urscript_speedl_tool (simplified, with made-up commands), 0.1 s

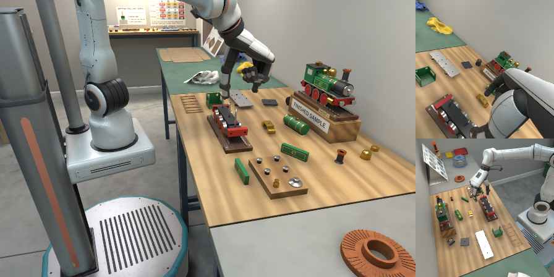R 105 257 774, -6 99 10, 86 0 52, 59, tips 21 11 177, 21 122 178, 9 62 105, -14 57 94, -30 56 85. Base. Camera 1260, 0 48 88, 100 -1 0

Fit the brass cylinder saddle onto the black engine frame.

speedl(in_tool([-0.027, 0.060, 0.025, 0.14, 0.04, -0.63]), a=5)
rq_move(144)
set_thumb([0.000, 0.000, 0.000])
set_index([0.000, 0.000, 0.000])
set_middle([0.000, 0.000, 0.000])
set_ring([0.000, 0.000, 0.000])
set_little([0.000, 0.000, 0.000])
set_base([0.000, 0.000, 0.00])
